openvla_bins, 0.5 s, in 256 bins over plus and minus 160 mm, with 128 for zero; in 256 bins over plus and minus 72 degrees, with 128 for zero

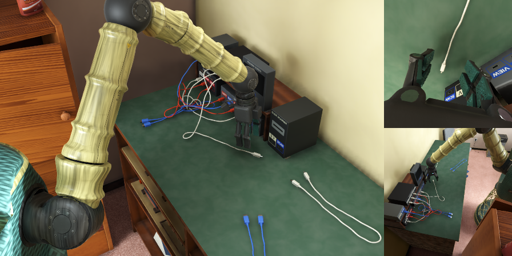R 197 31 1515, 12 81 58, 49 -55 67, 66. Base. Camera 1862, -3 -78 -62

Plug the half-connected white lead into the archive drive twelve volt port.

134 137 124 128 129 129 149 128 128 128
